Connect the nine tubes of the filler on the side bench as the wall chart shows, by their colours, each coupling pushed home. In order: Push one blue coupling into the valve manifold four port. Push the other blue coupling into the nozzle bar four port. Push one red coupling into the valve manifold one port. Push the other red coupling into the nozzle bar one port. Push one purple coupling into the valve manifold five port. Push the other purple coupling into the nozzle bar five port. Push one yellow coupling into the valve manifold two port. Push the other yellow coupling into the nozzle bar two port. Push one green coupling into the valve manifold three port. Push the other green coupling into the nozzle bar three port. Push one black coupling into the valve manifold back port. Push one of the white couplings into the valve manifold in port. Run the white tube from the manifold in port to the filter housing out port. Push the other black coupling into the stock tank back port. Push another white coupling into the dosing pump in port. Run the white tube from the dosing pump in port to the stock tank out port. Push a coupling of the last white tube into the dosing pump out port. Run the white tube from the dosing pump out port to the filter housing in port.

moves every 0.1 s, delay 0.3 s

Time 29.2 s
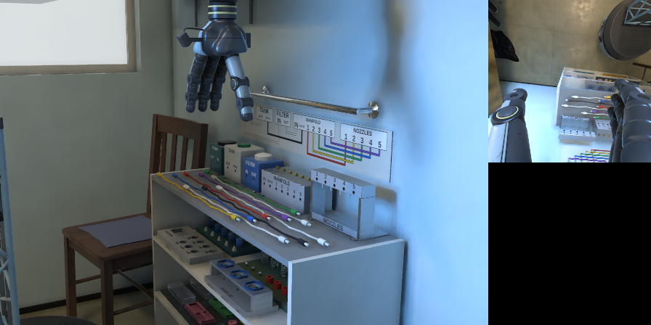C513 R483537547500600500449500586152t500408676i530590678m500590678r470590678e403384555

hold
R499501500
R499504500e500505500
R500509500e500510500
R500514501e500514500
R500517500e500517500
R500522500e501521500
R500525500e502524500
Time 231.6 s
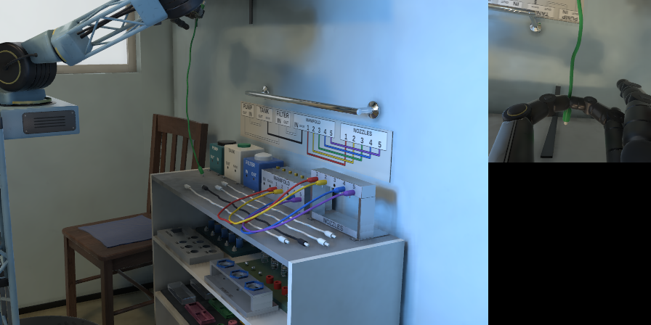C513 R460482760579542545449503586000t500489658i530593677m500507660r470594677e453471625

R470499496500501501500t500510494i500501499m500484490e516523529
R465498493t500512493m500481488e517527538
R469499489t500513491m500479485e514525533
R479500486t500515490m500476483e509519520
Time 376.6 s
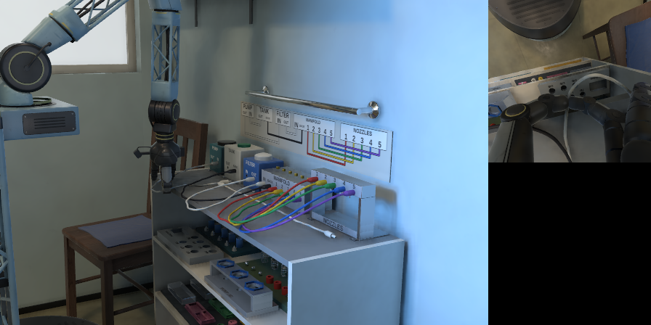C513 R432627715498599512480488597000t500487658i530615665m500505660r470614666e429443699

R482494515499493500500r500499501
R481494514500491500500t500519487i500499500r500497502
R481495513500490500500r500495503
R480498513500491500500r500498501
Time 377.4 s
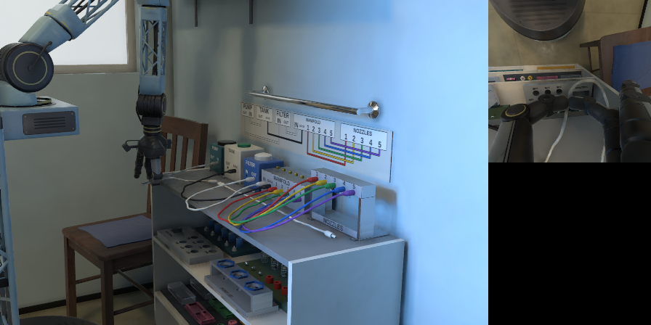C513 R418623727496599511461488591000t500487658i530602674m500506660r470605672e419439709

Rr500499500
R500500500r500498501
Rr500496502
Rr500496502
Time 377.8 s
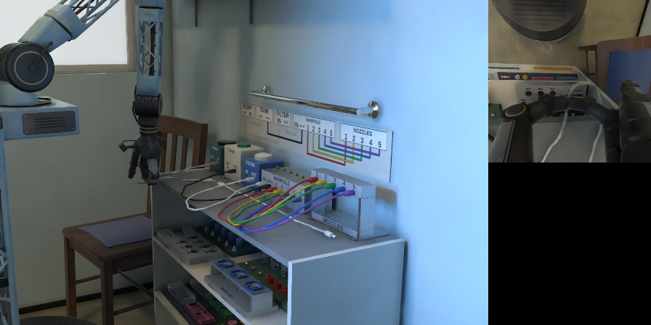C513 R415624730494599510455488589000t500487658i530602674m500506660r470604672e417440713

R500500500
Rr500497501
R498500502500498500500r500497501
R497500504500495500500r500497501
R496500506500492500500r500497501
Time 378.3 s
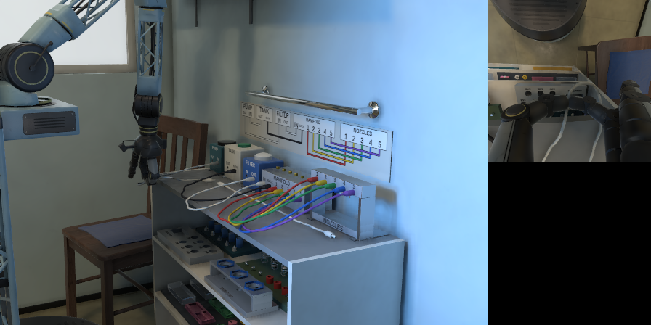C513 R415624730494599511455488589000t500487658i530602674m500506660r470600674e417440713

R494500508500490500500
R494502509500493500500
R495504508500496500500
R497505503500500500500
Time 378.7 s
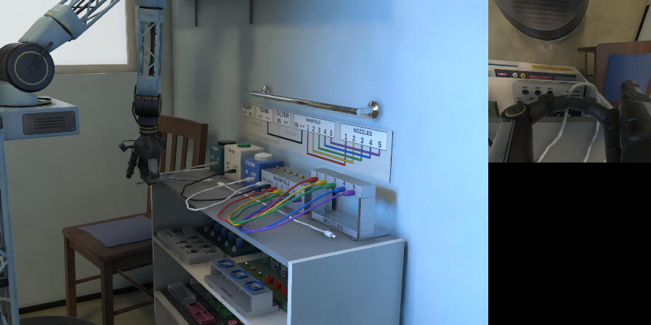C513 R414624732494599510449488585000t500487658i530602674m500506660r470596676e417440714

R500505499501503500500i500506497
R501503499501503500500t500514490m500479483r500506497
Rt500502497i500510493m500496494r500519490
R500500500t500492501i500515488m500512500r500520489
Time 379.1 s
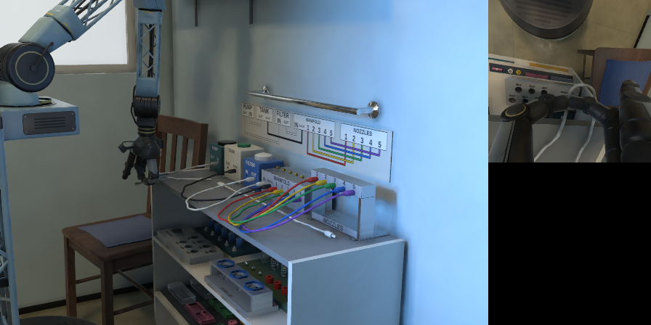C513 R412625735493599509444488582000t500487658i530602674m500506660r470594676e416441717

Rt500489501i500512491m500515501r500519487
Rt500490501i500512490m500514501r500513490
Rr500510492
Rt500498500m500502500
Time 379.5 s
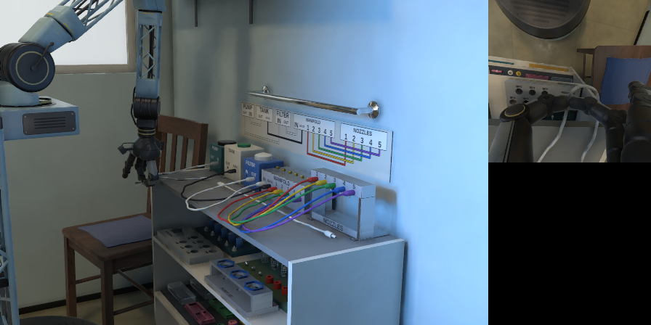C513 R412626735493599511446487583001t500485657i530612667m500510659r470611668e416442718

Rm500499500
R501490499t500501500m500498500
R502477497t500503500
R513471497498502499500t500504500m500496500
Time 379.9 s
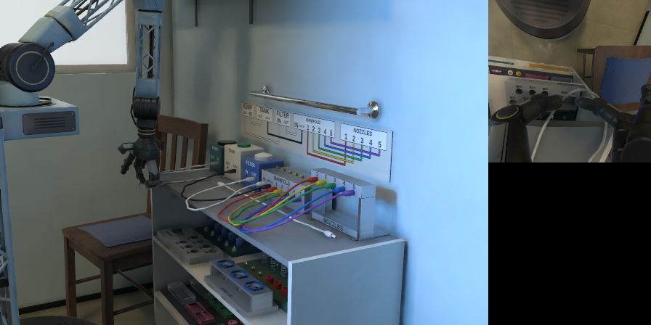C513 R412626735493599511446488583023t500476658i530624657m500523660r470624657e416442718

R526472500497504498500t500503499i500499501m500495498r500499500
R538478504496507498500t500500499i500501500m500499500r500500499e513489460
R548486506496509498500t500500499i500500501m500497499r500501499e516498471
R552496508496510499500t500505498i500495505m500491496r500501499e520509483
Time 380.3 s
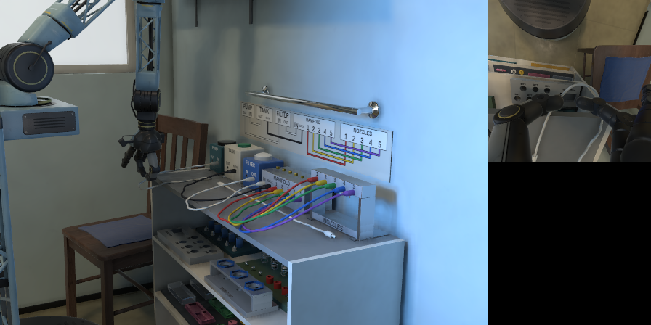C513 R414618734494599510447489584018t500479658i530624657m500520660r470624657e416435708

R553507510497510499500t500499500i500499500m500499500r500505496e522517493
R545512508498509499500t500500501m500503502e520520500
R532513506499507499500i500505496e515517503
R519509504499504499500e508511505
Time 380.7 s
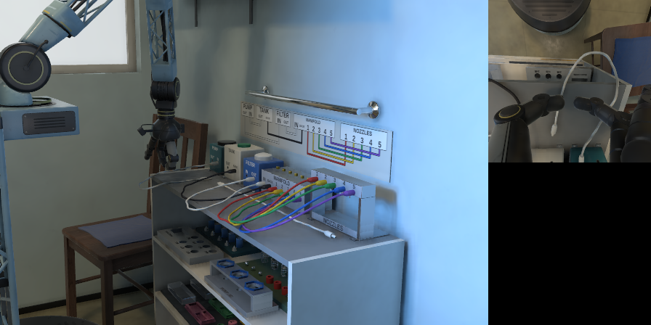C513 R434612736498600504458495590011t500480657i530623658m500515658r470620661e422434695

R508504502e502504504
Re499500503
Rr500502498
hold
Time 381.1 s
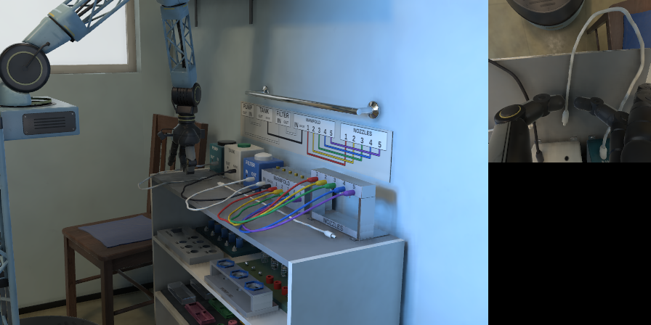C513 R449617738498600502468498595014t500480658i530622660m500517660r470623659e430441695

R504501501500501499500
R512503504500502499500r500503497
R516506505
R516510505501501500500
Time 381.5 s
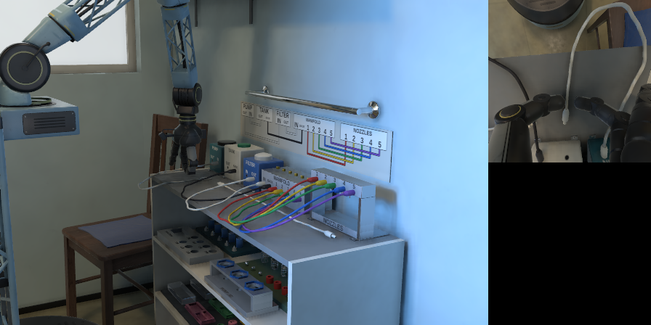C513 R449617738499600501468498595014t500480658i530623658m500518660r470623659e430441695

R513512503
R507513502500501499500
R503511501
R500508501
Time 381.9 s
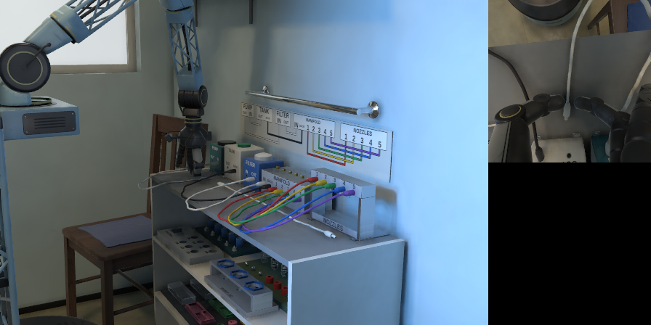C513 R455620740500600502470498595014t500480658i530623658m500518660r470622659e433445696

R501505500t500503500i500501499m500496500r500502498
Rt500505500m500495500
Rm500495500
Rt500504500m500495500
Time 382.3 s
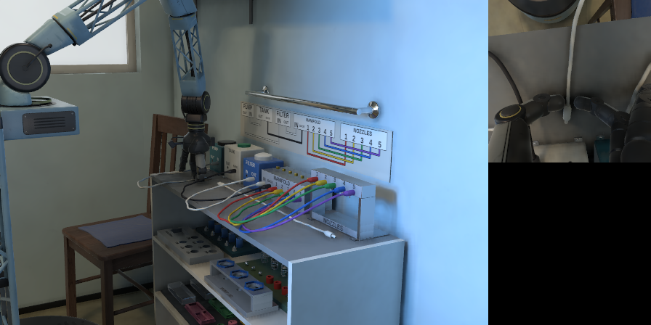C513 R457624741500600502470498596014t500480658i530623658m500518660r470622659e435449698

Rt500503500m500495500
Rt500503500m500495500
Rt500504500m500495500
Rt500505500m500494500
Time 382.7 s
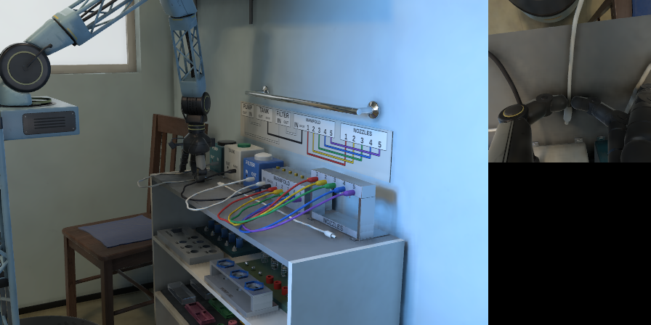C513 R457625741501600502470498595004t500485658i530623659m500512660r470622660e435449699

Rt500504498m500493496
Rt500511493i500499501m500481488r500499500
Rt500518488i500495504m500472479r500496504
Rt500519487i500492507m500471477r500493506
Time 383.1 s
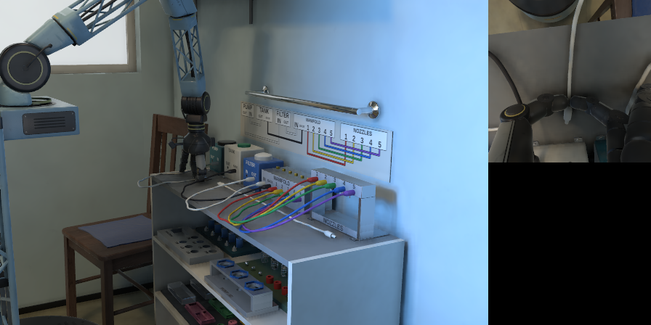C513 R457625741501600502470498595001t500486659i530622659m500510661r470622660e435449699

R500494500t500518488i500492507m500472479r500493505
R500484499t500514491i500492506m500477484r500492506
R507477500499494500500i500492506m500478485r500492506
R518477502498484500500r500492505
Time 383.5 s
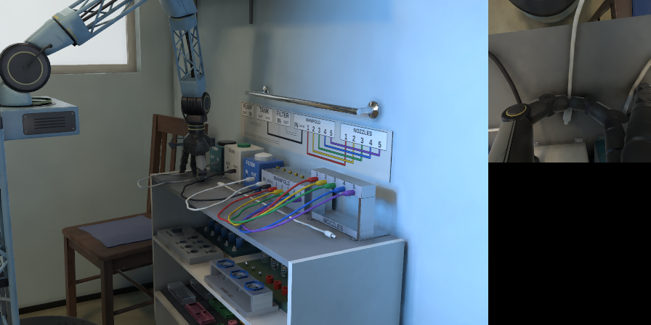C513 R457625741501600502470498595000t500489657i530618662m500506659r470618663e435449699

R526483503499481500500m500477484r500497502
R524494504499486500500t500516490m500475482
R517500505500493500500t500518488m500472479
hold
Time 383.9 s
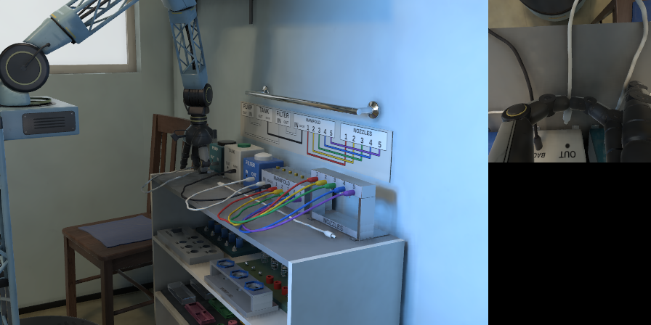C513 R461616741501600501460500592000t500489657i530609670m500507659r470608670e435445692

Rt500516489i500499500m500474481
R499500499500500499500t500513492i500497501m500478486r500501499
R500500500t500510494i500496502m500483490r500499500
Rt500508495i500493504m500486492r500501499
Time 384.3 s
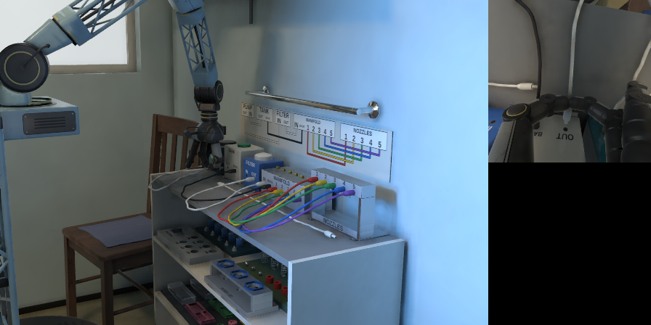C513 R468615742500600500448500585000t500489657i530608670m500507659r470605672e439448687

Ri500493504r500504497
Rt500510493i500496502m500483489r500506496
Rt500512492m500480487
Rt500514491i500499500m500478485r500506496
